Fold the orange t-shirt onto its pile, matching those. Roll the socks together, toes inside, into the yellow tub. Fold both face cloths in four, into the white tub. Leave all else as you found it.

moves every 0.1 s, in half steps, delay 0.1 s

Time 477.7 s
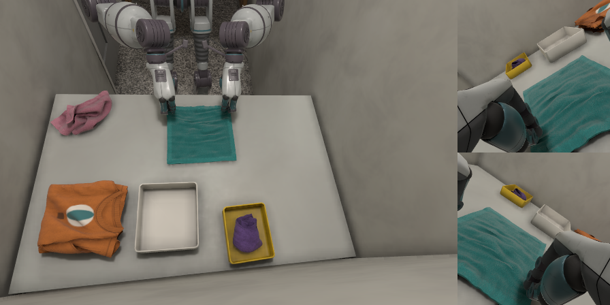C565 R468694380504599490515490402000t521553653i532561655m506559653e387682489 L518694387498599489485510598000t518442651i529436655m506438655e567678515

hold
hold
Rt501498501i498503500m500506502 Lt503497499i499506497m501502498
Lt503498499i499505498m500502499
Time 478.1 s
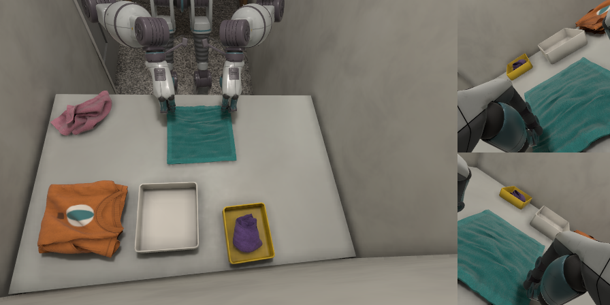C565 R468692379505599490515490402000t521553653i532561655m506559653e387683489 L519692387498599489485510598000t519443651i531435655m505436655e567678514

Lt502500499i500504498m500501499
Rt501508498i499494498m500499500 Lt502504501i500502500m499500500
Rt502508497i499494498m500498499 Lt502504501i500501500
Rt501502499i500498499m500499500 L500502502i500501500m500499500
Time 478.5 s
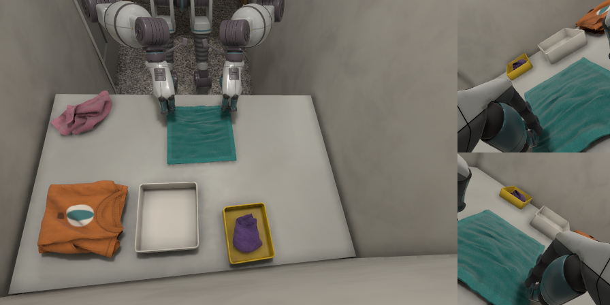C565 R468692379505599490515490402000t520552653i530565655m506564654e387683489 L519692387498599489485510598000t519444651i531435655m505436654e567678514

Rt501499500i500499500m500501500 Lm500499500
Rt501500500m500501500 Lt502503500i501500500
Rt501501499i500499499m500500499
Lt501502500i500499500
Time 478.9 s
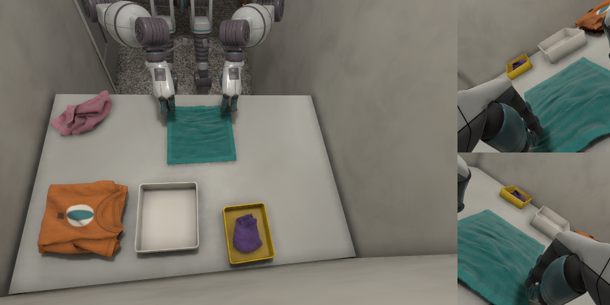C565 R468692379505599490515490402000t520551653i530565655m506564654e387683489 L518692387498599489485510598000t518446651i531436655m505435655e567678515

Rt501503499i500498499m500499500 Lt501501500
Rt501504499
R500502500t501499500i500502500m500504501 L500502500t501505501i500496501m499496501
R500504500t501487501i500513501m500515501 L500504500t501517502i501485502m499486501
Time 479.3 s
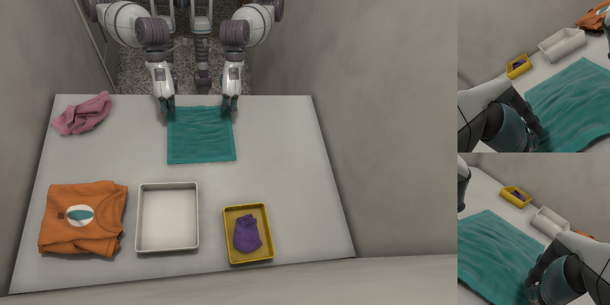C565 R468692379505599491515490402000t520551653i531565655m506564654e387683489 L518693387498599489485510598000t519448651i531435655m504435655e567678515

R500508500502500502500t501480501i500519501m500520501 L500508500t501524502i500482501m501480501
R502508502t501479500i499519500m500513499 L500510502502502500500t501521500i499480500m501486499
R502510502502500502500i499512499m500511500 L500510502t501512500i499488499m501489499
R499512504m500507500 L500510502502500498500t501504500i499494499
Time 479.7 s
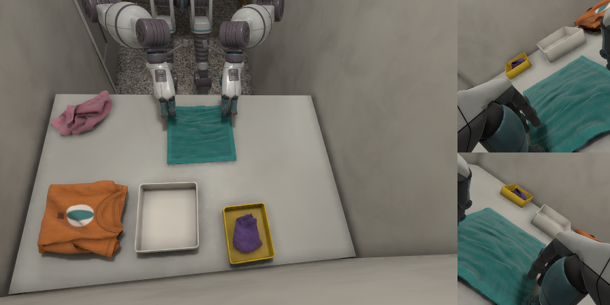C565 R468693379504600491515491402029t521533654i530583655m506582655e387683489 L518694387498599490485510598033t520470653i531416656m505417655e567678515

R500512502502500502500t500498500 L499512504504500499500
R500510502 L498510502i499500499m501499500
R500508500502500500500 L500508500
R500508502502500500500 L500506502502500500500t500499501i500501500
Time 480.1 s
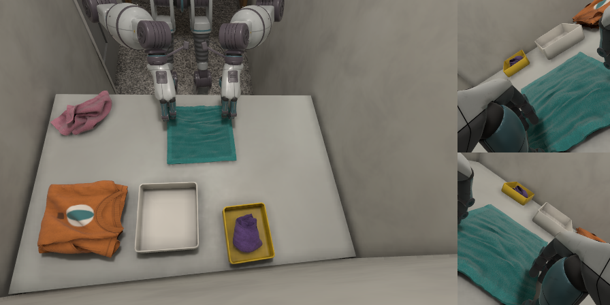C565 R468696380503600492515492401041t522527653i530589655m506589655e388683489 L518696388499600492485508599043t521474653i530411655m505411655e567678515

L500504502i500501500
hold
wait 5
R500510502 L500510502
R499518504 L499518504
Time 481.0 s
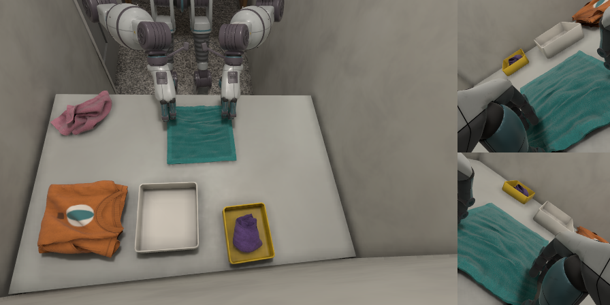C565 R468697380503600493515493401041t522527653i530589655m506589655e388683490 L518697388499600493485507599042t521473654i530411655m506411655e567678515

R499516504 L499516504e505498507
hold
hold
hold
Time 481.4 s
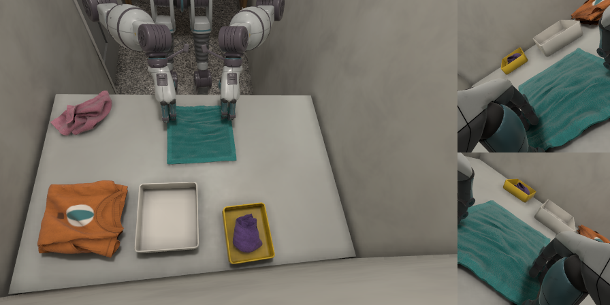C565 R468699381503600493515493401041t522527653i530589655m506589655e387683491 L518699389499600493485507599042t521473654i530411655m506411655e568678516

R498504500 L500506500
R500508500 L500510500
R500510500 L500512500
R500508500 L500510500
